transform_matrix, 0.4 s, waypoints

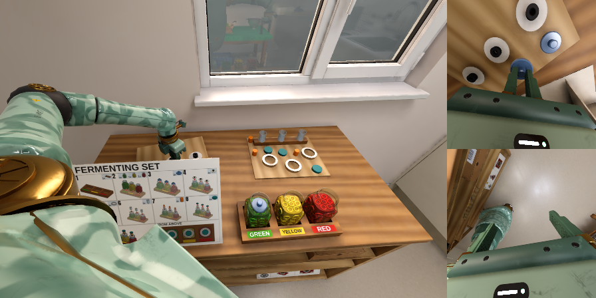R 357 -444 235, 0 0 -100, 0 -100 0, 110. L 383 499 85, 1 -1 -100, -6 -100 1, 17. Base. Head 36 45. Camera 104 48 644, 57 42 -71, 59 -81 0
right matrix: 1.000 0.003 0.000 0.357 0.003 -1.000 -0.002 -0.444 0.000 0.002 -1.000 0.235; gripper: 0.110
left matrix: 0.998 -0.061 0.008 0.383 -0.061 -0.998 -0.006 0.499 0.008 0.006 -1.000 0.085; gripper: 0.017
base: 0.000 0.000 0.000
head: 0.631 0.787

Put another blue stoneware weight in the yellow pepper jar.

right matrix: 1.000 0.003 0.000 0.358 0.003 -1.000 -0.002 -0.444 0.000 0.002 -1.000 0.235
left matrix: 1.000 0.001 0.005 0.473 0.001 -1.000 -0.004 0.392 0.005 0.004 -1.000 0.148; gripper: 0.008
